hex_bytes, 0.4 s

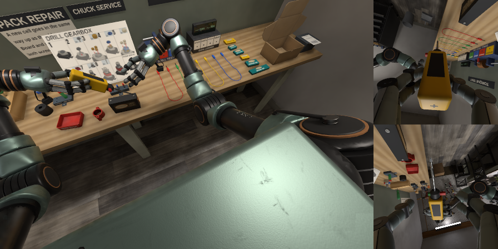R -233 375 433, -77 42 -48, 46 -16 -87, 78, tips 0 -48 146, 12 47 147, -12 47 147. L -358 345 373, 84 37 40, -49 17 86, 36, tips 0 27 145, 12 -26 146, -12 -26 146. Base. Camera 649, 0 87 49, 100 0 0

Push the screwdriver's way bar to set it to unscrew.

8027F985C8057F87F262380080080080080080080080080080380A802800800800D588008008008008008008008008007FB7FF800
